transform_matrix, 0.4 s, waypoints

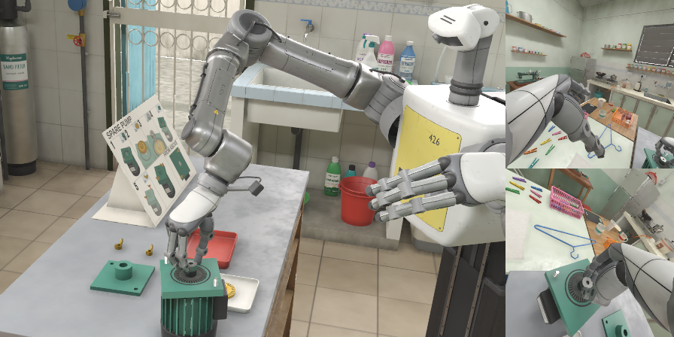R 629 8 174, 0 -1 -100, 89 46 -1, 17, tips 16 33 134, 26 67 136, 7 66 135, -11 47 60. L 435 414 490, 53 -58 -62, -84 -43 -32, 104, tips 9 10 133, 25 -112 135, 7 -113 135, -11 -113 131. Base. Camera 856 1054 818, -29 -88 -38, -96 29 6
right matrix: -0.459 0.888 -0.005 0.629 0.888 0.459 -0.013 0.008 -0.009 -0.010 -1.000 0.174; gripper: 0.017; thumb: 0.016 0.033 0.134; index: 0.026 0.067 0.136; middle: 0.007 0.066 0.135; ring: -0.011 0.047 0.060
left matrix: 0.078 -0.845 0.529 0.435 -0.698 -0.426 -0.576 0.414 0.712 -0.325 -0.623 0.490; gripper: 0.104; thumb: 0.009 0.010 0.133; index: 0.025 -0.112 0.135; middle: 0.007 -0.113 0.135; ring: -0.011 -0.113 0.131
base: 0.000 0.000 0.000

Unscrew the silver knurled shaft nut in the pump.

right matrix: -0.593 0.805 -0.001 0.629 0.805 0.593 0.003 0.010 0.002 0.001 -1.000 0.175; gripper: 0.002; thumb: 0.017 0.048 0.129; index: 0.024 0.057 0.132; middle: 0.006 0.059 0.132
left matrix: 0.078 -0.844 0.530 0.434 -0.698 -0.426 -0.575 0.415 0.711 -0.326 -0.623 0.489
